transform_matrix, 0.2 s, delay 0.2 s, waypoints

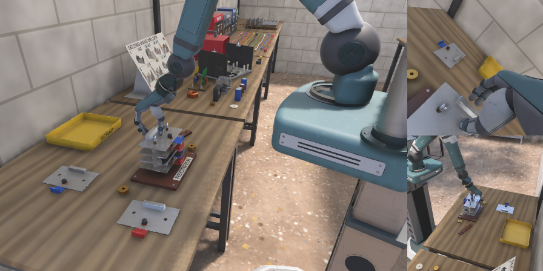R 532 135 134, -6 -6 -100, 95 30 -7, 36, tips 16 21 125, 23 72 126, 6 72 125. Base. Camera -27 687 552, 48 -73 -49, -83 -56 2
matrix: -0.303 0.951 -0.057 0.532 0.952 0.300 -0.055 0.135 -0.036 -0.071 -0.997 0.134; gripper: 0.036; thumb: 0.016 0.021 0.125; index: 0.023 0.072 0.126; middle: 0.006 0.072 0.125
base: 0.000 0.000 0.000

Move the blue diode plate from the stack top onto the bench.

matrix: -0.298 0.953 -0.054 0.532 0.954 0.295 -0.056 0.135 -0.038 -0.068 -0.997 0.133; gripper: 0.023; thumb: 0.015 0.028 0.125; index: 0.023 0.065 0.126; middle: 0.006 0.067 0.125
base: 0.000 0.000 0.001
